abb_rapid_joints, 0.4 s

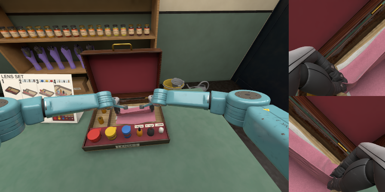R joints 78 22 -98 79 -140 59 -105, 587 -92 67, 0 0 -100, 100 1 0, 0, tips 13 39 125, 19 51 126, 4 49 124. L joints 83 26 -104 84 42 -57 80, 580 117 73, 0 0 -100, -100 -1 0, 0, tips 15 -41 125, 23 -47 125, 5 -47 126. Torso joints 371. Base. Head -5 42. Camera 131 -7 594, 74 -6 -67, -9 -100 0
T_ROB_R: MoveAbsJ [78.2,21.8,-97.8,79.4,-140.4,59.1,-104.6], vmax, fine, tool0;
T_ROB_R: g_MoveTo 0.0;
T_ROB_R: Set_thumb [13.2,39.0,125.4];
T_ROB_R: Set_index [18.8,50.6,125.6];
T_ROB_R: Set_middle [3.7,49.0,124.4];
T_ROB_L: MoveAbsJ [83.2,25.7,-104.3,84.0,42.4,-57.0,79.7], vmax, fine, tool0;
T_ROB_L: g_MoveTo 0.0;
T_ROB_L: Set_thumb [15.0,-40.7,124.7];
T_ROB_L: Set_index [23.2,-47.1,124.6];
T_ROB_L: Set_middle [4.8,-46.8,125.6];
Set_torso [371.4];
Set_base [0.0,0.0,0.0];
Set_head [-4.9,42.0];

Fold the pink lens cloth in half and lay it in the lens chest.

T_ROB_R: MoveAbsJ [77.5,22.3,-98.1,80.8,-141.6,59.4,-103.3], vmax, fine, tool0;
T_ROB_R: Set_thumb [16.8,62.0,115.8];
T_ROB_R: Set_index [19.6,34.1,118.6];
T_ROB_R: Set_middle [4.3,44.4,122.1];
T_ROB_L: MoveAbsJ [82.4,25.8,-104.7,85.4,40.6,-58.3,81.9], vmax, fine, tool0;
T_ROB_L: Set_thumb [17.0,-60.7,116.7];
T_ROB_L: Set_index [19.7,-35.4,119.7];
T_ROB_L: Set_middle [4.7,-40.6,122.3];
Set_base [-0.1,0.2,0.0];
Set_head [-4.8,42.0];
